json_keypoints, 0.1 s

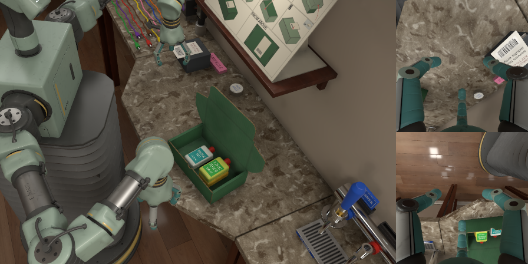R 402 -302 141, 0 -1 -100, -1 100 -1, 87, tips 0 -52 147, 45 26 147, -44 26 147. L 383 323 148, 3 2 -100, -14 99 2, 90, tips 0 54 147, 46 -26 147, -46 -26 147. Base. Camera 481 -789 1075, 2 63 -77, 100 6 7
{"right": {"points": [402.2, -300.8, 261.2, 402.5, -355.3, 141.6, 401.4, -247.9, 140.8], "thumb": [0.0, -52.1, 147.1], "index": [44.7, 25.5, 146.6], "middle": [-44.4, 26.0, 146.8]}, "left": {"points": [380.0, 320.8, 268.3, 375.7, 377.6, 149.3, 391.3, 268.7, 147.5], "thumb": [0.0, 53.6, 146.9], "index": [45.5, -26.3, 146.7], "middle": [-45.9, -26.3, 146.5]}, "base": [0.0, 0.0, 0.000]}

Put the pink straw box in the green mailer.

{"right": {"points": [402.5, -301.7, 260.8, 402.7, -356.2, 141.1, 401.7, -248.7, 140.5], "thumb": [0.0, -51.9, 147.1], "index": [45.0, 25.6, 146.6], "middle": [-44.7, 26.3, 146.8]}, "left": {"points": [380.2, 319.8, 268.6, 375.9, 376.9, 149.6, 391.5, 267.8, 147.7], "index": [45.2, -26.9, 147.0], "middle": [-45.4, -26.5, 147.0]}, "base": [-6.6, 27.2, -0.034]}
